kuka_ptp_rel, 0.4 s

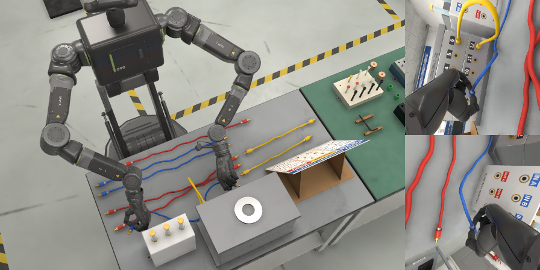R joints 86 27 -111 77 46 -59 6, 621 -228 75, 26 -72 -65, 69 61 -40, 4, tips 18 33 106, 19 59 108, 7 45 63, -10 43 56, -22 42 51. L joints 70 42 -98 92 -1 -45 53, 615 206 66, 55 35 -76, -75 60 -27, 4, tips 18 -33 106, 18 -60 107, 7 -45 63, -11 -43 56, -22 -42 51. Torso joints 342. Base. Camera 1213 -183 1745, -45 19 -87, 41 91 -1

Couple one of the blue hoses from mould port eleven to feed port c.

R: PTP_REL {A1 3.17, A2 5.82, A3 -0.68, A4 8.02, A5 0.17, A6 10.30, A7 -9.59}
R: GRIP(0.0)
R: SET_index({index_x 0.0, index_y -0.6, index_z -1.1})
L: PTP_REL {A1 -2.48, A2 2.90, A3 3.60, A4 -0.38, A5 -10.35, A6 17.23, A7 3.01}
L: GRIP(0.0)
SET_torso({t1 -0.9})
